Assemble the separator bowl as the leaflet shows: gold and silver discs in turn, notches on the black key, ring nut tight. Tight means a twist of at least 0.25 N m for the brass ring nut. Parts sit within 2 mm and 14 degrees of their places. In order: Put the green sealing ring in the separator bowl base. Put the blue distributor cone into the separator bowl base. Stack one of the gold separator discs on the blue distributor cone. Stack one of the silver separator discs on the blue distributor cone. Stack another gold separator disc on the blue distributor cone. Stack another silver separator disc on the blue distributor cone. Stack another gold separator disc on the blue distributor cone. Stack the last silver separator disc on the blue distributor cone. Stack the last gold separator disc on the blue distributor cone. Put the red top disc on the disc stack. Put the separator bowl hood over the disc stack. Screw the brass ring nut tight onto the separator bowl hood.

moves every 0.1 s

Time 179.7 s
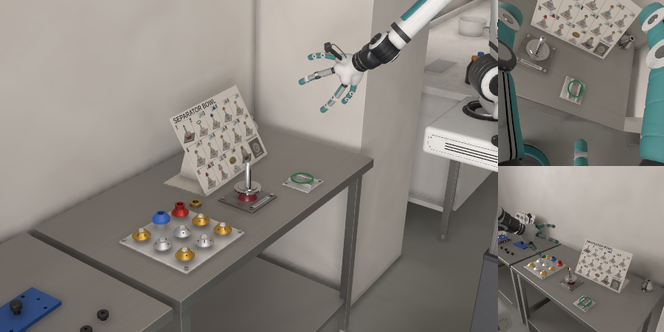C526 R560669735442561555579525555158t500410647i585472647m553573647r447573647l415472647e673563701

R501499501
B502502500
B508508500
B516516500
B523524500
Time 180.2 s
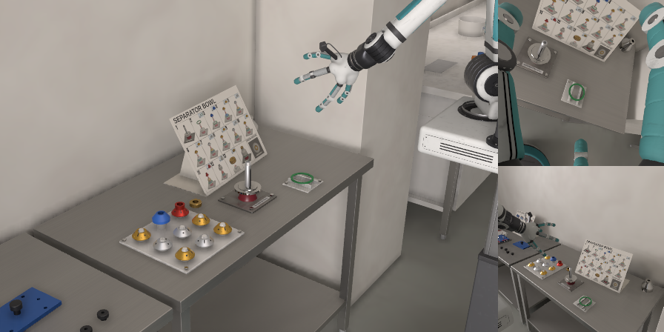C526 R554668734442560555579525556158t500410647i585472647m553573647r447573647l415472647e668563700

B530531501
B536537501
B540541500
B543544500
B545546501
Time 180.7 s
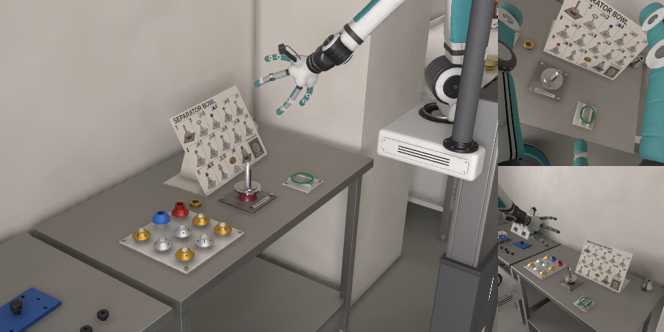C526 R523669729442561555579525556158t500410647i585472647m553573647r447573647l415472647e639563696

B545547501
B544546500
B542543500
R503499501 B539539501
B534534501
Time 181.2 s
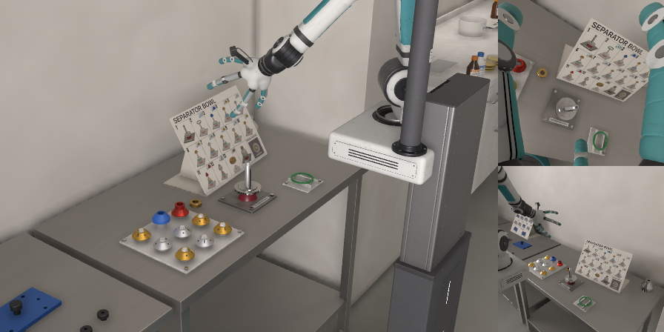C526 R492669724442561555579525556158t500410647i585472647m553573647r447573647l415472647e606563691

B527528500
B520522500
B513514500
B506506500
hold
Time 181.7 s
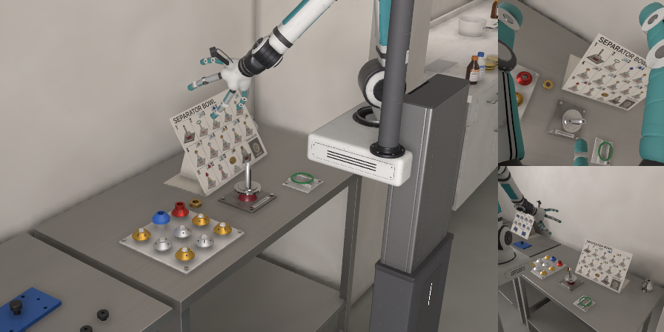C526 R478669722442561555579525556158t500410647i585472647m553573647r447573647l415472647e592563688

hold
hold
hold
hold
hold
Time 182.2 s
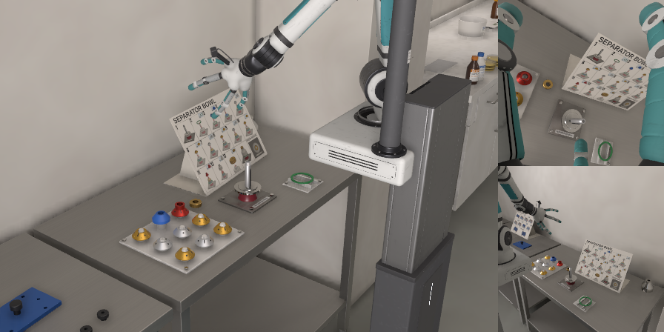C526 R478669722442561555579525556158t500410647i585472647m553573647r447573647l415472647e591563688

hold
hold
R501501501
R501505500e499506500
R501510500e501512500
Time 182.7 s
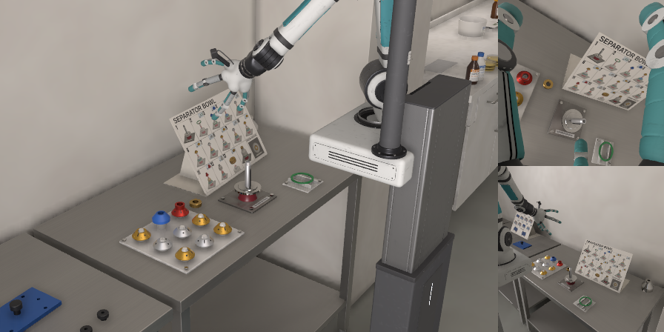C526 R479671722442561555579525556158t500410647i585472647m553573647r447573647l415472647e591564688

R501514501e501516500
R501517501e500518500
R501521501e498520500
R502524501e496521500
R502523501e497520500
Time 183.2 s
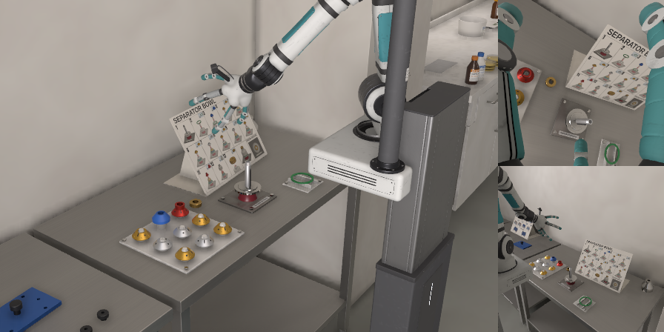C526 R479682722442561555579525556158t500410647i585472647m553573647r447573647l415472647e590574688

R501520500e499520500
R501520500e499520500
R501519501e500520500
R501519501e500520500
R501520501e499520500
